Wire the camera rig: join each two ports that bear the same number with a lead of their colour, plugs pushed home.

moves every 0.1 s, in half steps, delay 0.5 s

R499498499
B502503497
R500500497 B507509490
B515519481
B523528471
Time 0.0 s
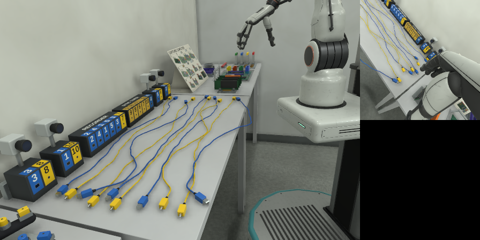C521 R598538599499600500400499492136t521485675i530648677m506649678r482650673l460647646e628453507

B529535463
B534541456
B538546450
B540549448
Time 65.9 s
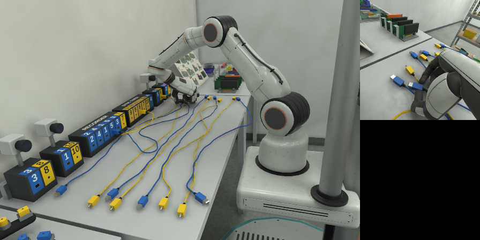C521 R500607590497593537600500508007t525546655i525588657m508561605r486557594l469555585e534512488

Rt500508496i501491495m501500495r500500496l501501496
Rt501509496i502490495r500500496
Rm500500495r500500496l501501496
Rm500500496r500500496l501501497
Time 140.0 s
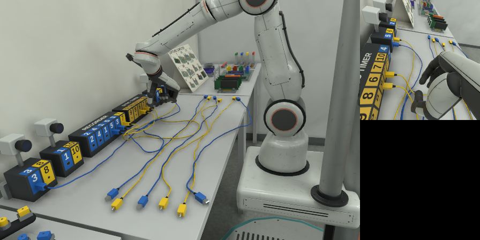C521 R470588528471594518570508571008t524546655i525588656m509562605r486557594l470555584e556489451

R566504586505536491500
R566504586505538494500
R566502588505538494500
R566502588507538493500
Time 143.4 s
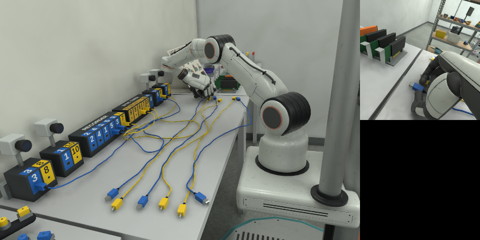C521 R528606607520592533595489471008t524546655i525588656m509562605r486557594l470555584e536529506

hold
Rt499504500i500495500
Rt500498500i500499500
Rt500501499i500496498m500500498r500500498l500500499
Rt500505497i501493496m500500495r500500496l501500496
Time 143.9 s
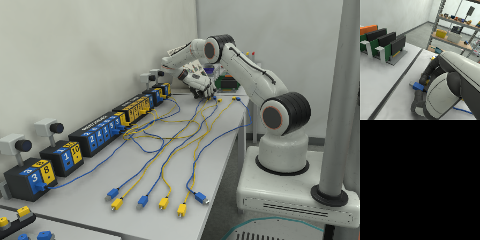C521 R528607607520592533595490472007t525546654i525588656m509562605r486557594l470555584e536529506

Rt500508497i501492496r500500496
Rt501505498i501496498m500500495r500500496l501501496
Rt501503500i500498500m500500496r499500496l501501496
Rm500500496r499500496
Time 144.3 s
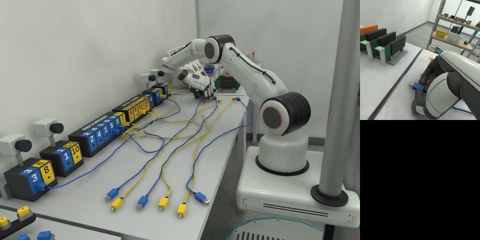C521 R528607607520592533595490472002t525549654i525584657m509562605r486557594l470555584e536529506

Rm500500496r500501496l500501497
Rt501503499m500500496r500501496l500501497
R501496499m500500496l500501497
R498480496t501505498i501495498m500501496r499501497
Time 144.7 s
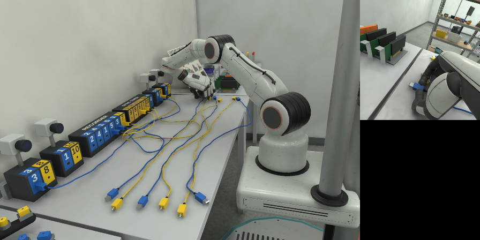C521 R528607607520592533595490472001t524549654i526582655m509562600r486557589l470556580e536529506

R494456495t501506498i501494498l500501498
R481438488500492500500m500502498r500502498
R469432480500480500500r500502498l500501498
R463446478499470499500t501507497l500501499
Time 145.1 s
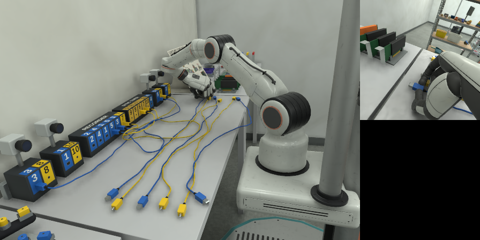C521 R528607607520592533595490472002t525549654i526582657m509562594r486557584l470557576e536529506

R462464477499466499500t501508497i501493497r499502499
R463484478497464500500t501509496i501492496
R462490477499464501500t502511495i502491495
R463492475500464500500t502512495i502490495
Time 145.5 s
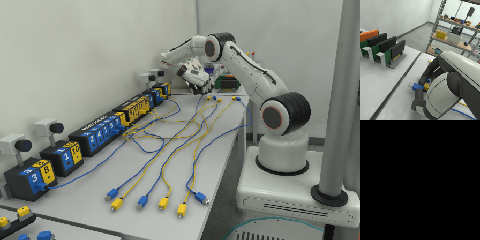C521 R526599606519592533596490474002t525549654i526582657m509563590r486558581l469558573e536526504

R461492468497462500500t502513494i502489494
R458492457497462500500m500500499
R452492443499464501500
R447494428499466501500
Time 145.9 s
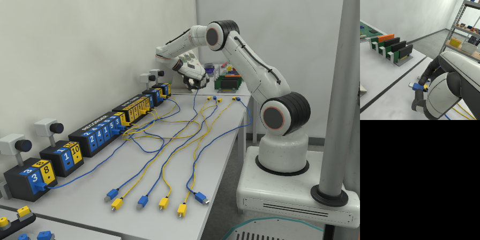C521 R517592602511593536599489498002t524550654i526582657m509564590r485561580l469559572e537515494

R446494417497466500500
R446496411497470500500
R447498409497474500500
R448500408497476500500
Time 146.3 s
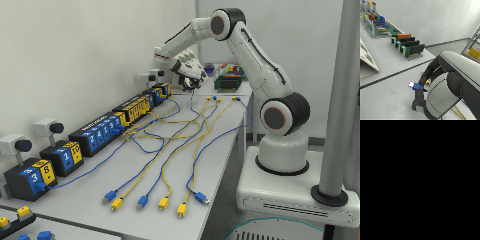C521 R508591595501593536596489526001t524550654i526582656m509564589r485561580l469559572e540506484

R450498406497478500500
R451498405497480500500
R452500406497482500500
R454502405497484500500
